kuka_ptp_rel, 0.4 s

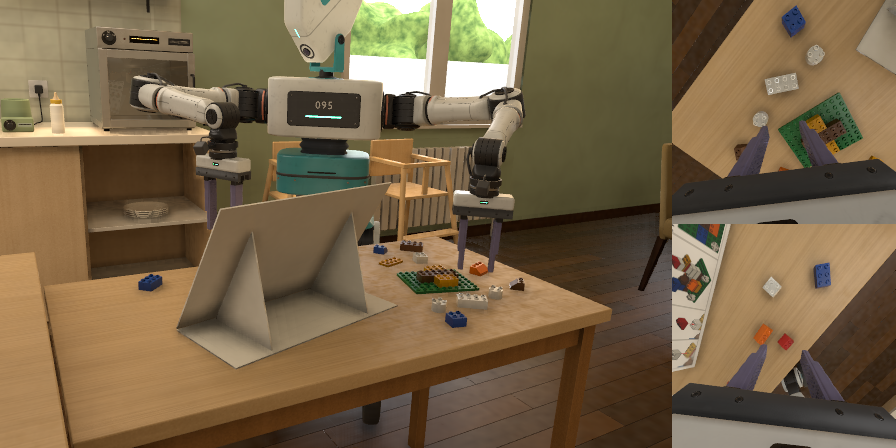R joints 99 45 -102 101 -85 83 85, 469 -211 118, 0 0 -100, -50 -87 0, 62. L joints 104 53 -120 81 -78 73 16, 516 380 69, 0 -1 -100, -13 -99 1, 56. Torso joints 272. Base. Camera 1777 81 482, -97 -2 -26, -3 100 4

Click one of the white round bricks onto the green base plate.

L: PTP_REL {A1 -3.36, A2 -0.67, A3 1.62, A4 -9.99, A5 1.39, A6 0.43, A7 -25.92}
